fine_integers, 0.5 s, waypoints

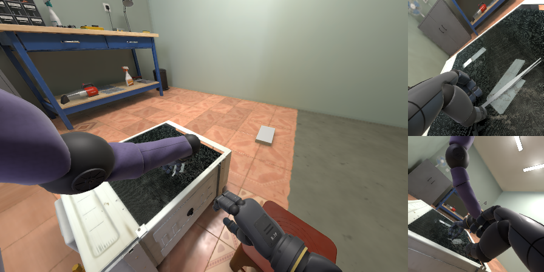R 444 90 457, 24 66 -71, 31 64 70, 23, tips 16 21 106, 26 59 106, 7 59 106. L 564 377 324, 0 1 -100, 24 -97 -1, 22, tips 17 -21 105, 26 -59 107, 7 -59 107. Camera 285 46 780, 71 43 -56, 52 -85 0
44430,9033,45746,5894,27519,11435,2254,1632,2098,10558,2632,5912,10634,718,5912,10634,56373,37657,32437,-31090,-3809,27,2196,1681,-2118,10546,2632,-5874,10677,718,-5874,10677

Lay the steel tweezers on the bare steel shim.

44459,9085,45796,6006,27521,11242,2355,1630,2110,10559,2632,5893,10628,718,5988,10632,56273,37680,40541,-31092,-3814,56,2394,1693,-2001,10542,2632,-5944,10672,718,-5944,10672
